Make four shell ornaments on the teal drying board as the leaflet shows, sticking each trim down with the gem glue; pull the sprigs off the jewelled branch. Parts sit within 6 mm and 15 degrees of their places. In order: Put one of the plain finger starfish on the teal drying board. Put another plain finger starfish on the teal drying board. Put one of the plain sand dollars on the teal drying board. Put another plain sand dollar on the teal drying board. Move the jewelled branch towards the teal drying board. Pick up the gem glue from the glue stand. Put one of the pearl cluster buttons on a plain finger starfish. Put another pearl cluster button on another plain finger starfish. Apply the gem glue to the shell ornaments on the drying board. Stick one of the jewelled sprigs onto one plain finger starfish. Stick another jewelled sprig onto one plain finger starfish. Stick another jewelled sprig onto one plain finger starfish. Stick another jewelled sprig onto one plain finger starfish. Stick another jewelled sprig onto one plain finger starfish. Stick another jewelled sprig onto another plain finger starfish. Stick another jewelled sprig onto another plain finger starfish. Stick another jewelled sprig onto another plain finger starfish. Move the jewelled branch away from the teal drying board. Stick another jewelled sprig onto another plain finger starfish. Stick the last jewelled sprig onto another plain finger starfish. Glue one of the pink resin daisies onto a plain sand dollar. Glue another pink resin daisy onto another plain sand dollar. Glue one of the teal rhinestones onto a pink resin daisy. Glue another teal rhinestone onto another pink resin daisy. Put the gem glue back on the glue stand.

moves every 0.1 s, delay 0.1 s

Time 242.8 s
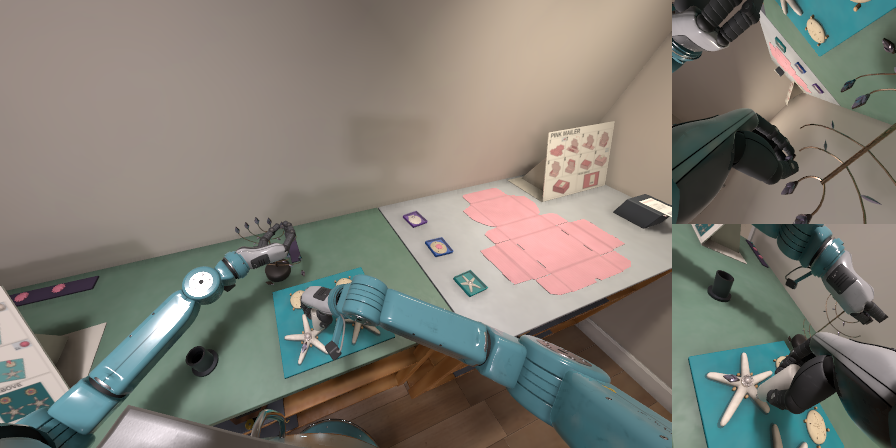C544 R488639309495600497424498565021t515527624i521563626m504562624e576595267 L464607356511500599401500511008t515465624i521442626m504441626e401604249 E510544

R507473498 L505501477496504500500
R514466497 L512508476493509501500
R522460496 L517516477488514502500
R529457495 L520523477483519503500
R532456494 L518526474479521505500
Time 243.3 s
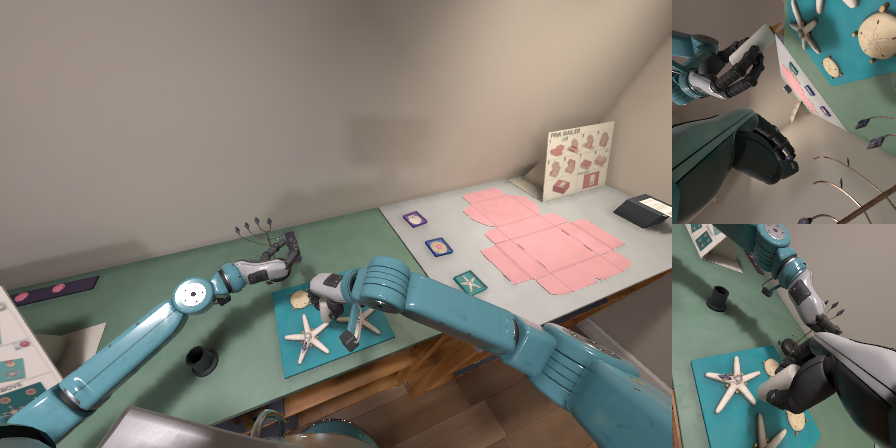C544 R498619308495600498424497565021t515527624i521563626m504562624e586588270 L471613342530518594405501531008t515465624i521442626m504441626e392598248 E510544

R532457494 L516526470477521507500
R530459495 L514527469476519509500
R528462495 L514527469475518511500
R524468496 L515527471475517513500
R520474496e517482500 L516527474476516514500
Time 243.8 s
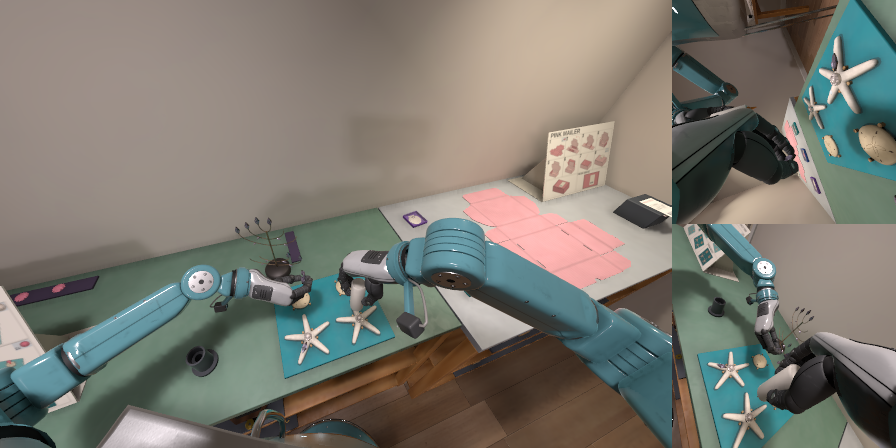C544 R512599305495600498424497565021t515527624i521563626m504562624e596580270 L479628326550557565419505558008t515465624i521442626m504441626e388592258 E510544

R515480497 L518526478477515516500
R511485499 L518525482477514519500
R506492499 L517522485478512521500
L515518488480511522500
L511513490481510523500
